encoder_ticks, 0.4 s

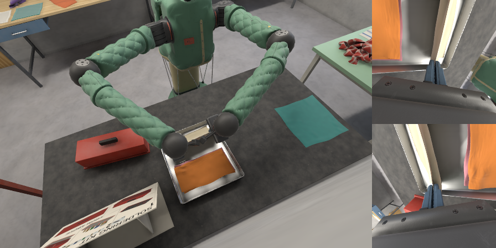R joints 113 48 -116 85 118 -104 -58, 794 -397 87, -43 -1 -90, 90 1 -43, 2. L joints 101 2 -99 65 126 -98 -26, 793 -204 85, -42 -1 -91, -91 -1 42, 2. Torso joints 452. Base. Camera 1146 -420 805, -52 14 -84, 38 92 -8
3334,2597,725,3011,3396,860,1392,2,3198,2072,924,2791,3477,933,1748,2,452,0,0,2048

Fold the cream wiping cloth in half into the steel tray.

3316,2570,714,2968,3404,857,1365,1,3180,2056,919,2743,3477,918,1724,1,451,0,0,2048
